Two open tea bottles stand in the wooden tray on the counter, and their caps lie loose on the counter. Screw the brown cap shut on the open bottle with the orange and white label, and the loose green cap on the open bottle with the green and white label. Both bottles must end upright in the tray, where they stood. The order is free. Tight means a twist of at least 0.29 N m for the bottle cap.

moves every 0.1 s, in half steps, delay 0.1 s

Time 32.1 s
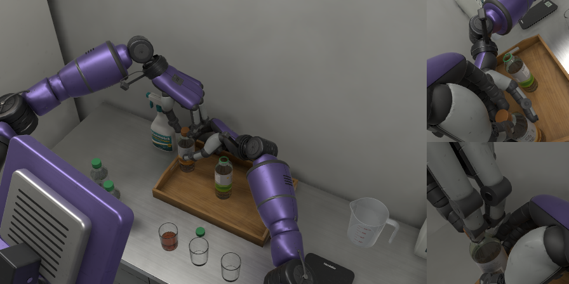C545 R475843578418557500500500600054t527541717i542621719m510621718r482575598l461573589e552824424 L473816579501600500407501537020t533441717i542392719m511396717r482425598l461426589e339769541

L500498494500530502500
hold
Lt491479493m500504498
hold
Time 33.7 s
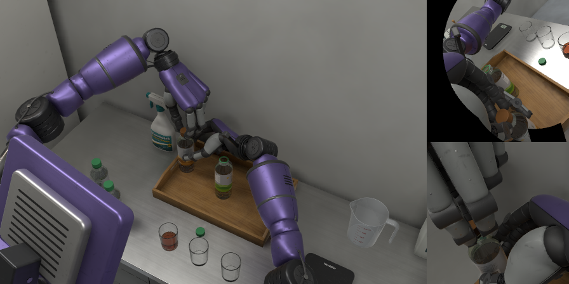C545 R475843578418557500500500600053t527540718i541620719m510619718r482575598l461573589e553824424 L473816578500600500427500568020t528441716i542391719m511397717r482425598l461426589e359769537

Rt500498500i500502500m500502500l500500501 Lt501502500i500498500m500498500l500500501
Rt500498500i500503500m500503500l501500500 Lt501502500i500497500m500496500l501500500
Rt500497500i500504500m500504500l501500500 Lt500503499i500497499m500496500l501500500
Rt500496500i500506500m500507501r500500505l501499503
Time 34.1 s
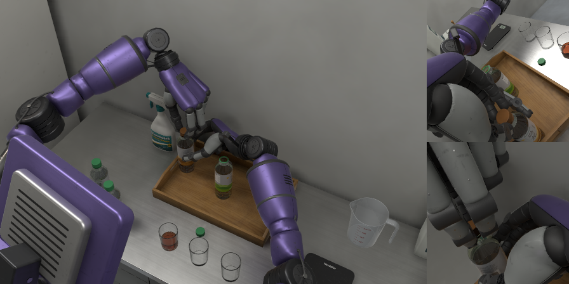C545 R475843578418557499499500600059t527537718i541622719m510622718r482575598l461573590e552823424 L473816578500600500428500569026t529444717i542388720m511395717r482425598l461426589e359769536

Rt499497500i500505500m501507501r500495510l502495506 L498498496i500499500
Rt499499500r500497507l502496510 Lr501500500l499500500
Rt499501500m501501501r500495507l501499506
Rt500498500i500504500m500502501r500497506l501500506 L498496496t500504501i500497500m500494501r501501503l500501502
